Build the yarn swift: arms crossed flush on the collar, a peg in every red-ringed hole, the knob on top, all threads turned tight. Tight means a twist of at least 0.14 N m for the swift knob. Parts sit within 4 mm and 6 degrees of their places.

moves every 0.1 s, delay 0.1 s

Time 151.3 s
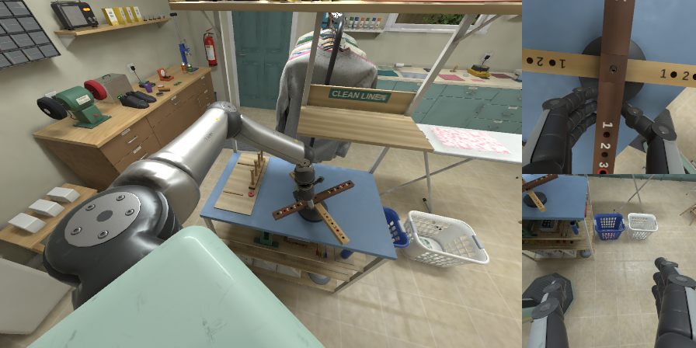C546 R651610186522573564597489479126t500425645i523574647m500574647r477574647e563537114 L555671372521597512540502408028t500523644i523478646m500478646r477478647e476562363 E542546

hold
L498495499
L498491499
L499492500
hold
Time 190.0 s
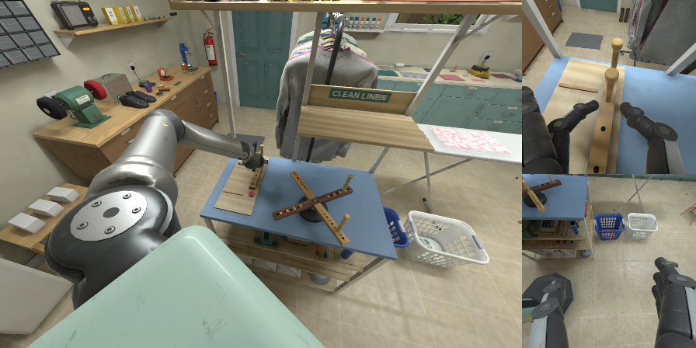C546 R652610186522573564597489479126t500425645i523574647m500574647r477574647e564537114 L499665438511567573599500486030t500525645i523397629m500477647r477398629e436566359 E542546

hold
hold
hold
hold
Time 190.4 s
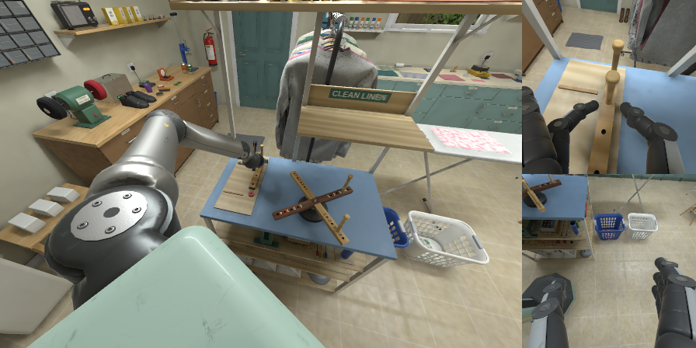C546 R652610186522573564597489479126t500425645i523574647m500574647r477574647e564537114 L499665439511567573599500486030t500525645i523397629m500477647r477398629e436566360 E542546

hold
L500500499
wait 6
L500503506
L502506513
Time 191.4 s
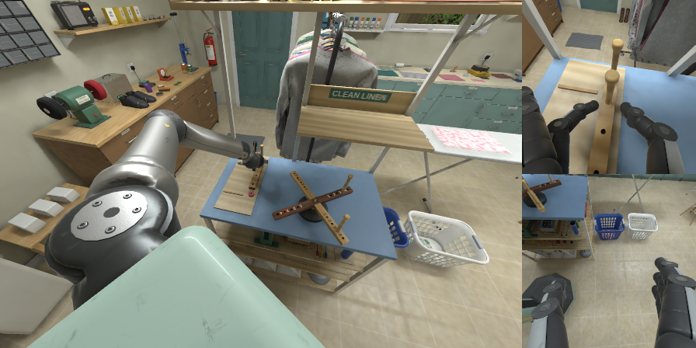C546 R652610186522573564597489479126t500425645i523574647m500574647r477574647e564537114 L499665439511567573599500486030t500525645i523397629m500477647r477398629e437566360 E542546

L502507516
L502506516501500500500
L501505512
L500503508
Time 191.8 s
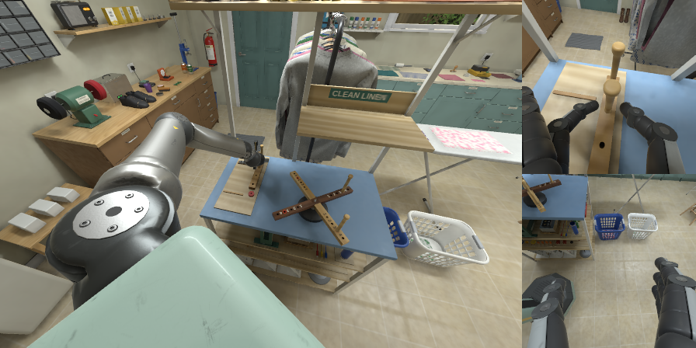C546 R652610186522573564597489479126t500425645i523574647m500574647r477574647e564537114 L500668445511567574599500486030t500525645i523397629m500477647r477398629e442569361 E542546

L500500504
hold
hold
hold
